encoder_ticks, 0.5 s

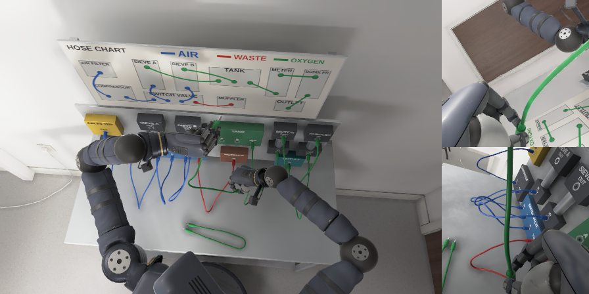R joints 103 23 -104 96 123 -47 -19, 459 53 290, -18 1 -98, 13 99 -1, 0, tips 15 36 124, 17 58 125, 6 45 63, -10 42 56, -22 42 51. L joints 94 53 -33 119 90 -66 -55, 466 144 682, 96 -19 -19, 19 98 0, 1, tips 17 -34 124, 16 -56 125, 6 -45 62, -11 -43 56, -22 -42 51. Torso joints 815. Base. Camera 116 -62 1442, 37 20 -91, 46 -89 -1
3219,2310,862,3138,3444,1509,1834,0,15,36,124,17,58,125,6,45,63,-10,42,56,-22,42,51,3117,2647,1673,3404,3069,1301,1417,1,17,-34,124,16,-56,125,6,-45,62,-11,-43,56,-22,-42,51,815,0,0,2048

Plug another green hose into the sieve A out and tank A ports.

3249,2249,766,3216,3059,1775,1845,0,20,65,110,21,31,111,6,45,63,-11,42,56,-21,41,52,2887,2948,1754,3504,3217,1396,1352,0,20,-63,111,22,-27,109,6,-45,62,-11,-43,55,-22,-42,51,815,0,0,2048
